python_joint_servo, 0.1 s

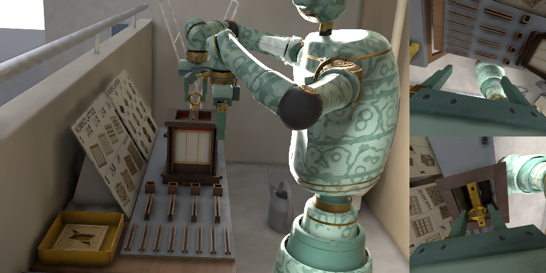R joints 111 17 -89 93 -117 115 127, 476 -33 1042, 0 0 -100, -100 -3 0, 45. L joints 94 67 -66 125 151 -136 -67, 392 298 1044, 0 0 -100, 5 -100 0, 110. Torso joints 285. Base. Camera 397 1537 1415, 3 -95 -31, -100 -4 4
right.servo_j([1.936, 0.300, -1.556, 1.626, -2.041, 2.003, 2.209])
right.gripper.move(0.045)
left.servo_j([1.643, 1.169, -1.146, 2.184, 2.636, -2.377, -1.166])
left.gripper.move(0.110)
torso.move(0.285)
base.move(0.000, 0.000, 0.000)

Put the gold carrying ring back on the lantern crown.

right.servo_j([1.925, 0.289, -1.556, 1.618, -2.048, 1.991, 2.217])
right.gripper.move(0.037)
left.servo_j([1.642, 1.171, -1.145, 2.184, 2.635, -2.375, -1.168])
